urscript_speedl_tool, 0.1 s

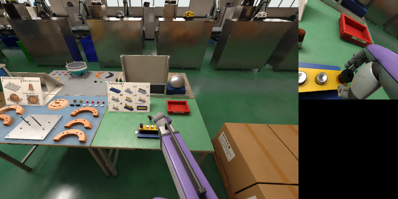R 113 779 578, 0 100 -2, 56 2 83, 40, tips 15 20 122, 21 75 123, 4 75 123, -12 75 119, -28 77 107. Base. Camera 894, 0 66 75, 100 0 0

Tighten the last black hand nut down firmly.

speedl(in_tool([0.000, -0.009, 0.004, 0.03, 0.00, -1.88]), a=5)
rq_move(145)
set_thumb([0.000, 0.000, 0.000])
set_index([0.000, 0.000, 0.000])
set_middle([0.000, 0.000, 0.000])
set_ring([0.000, 0.000, 0.000])
set_little([0.000, 0.000, 0.000])
set_base([0.000, 0.000, 0.00])
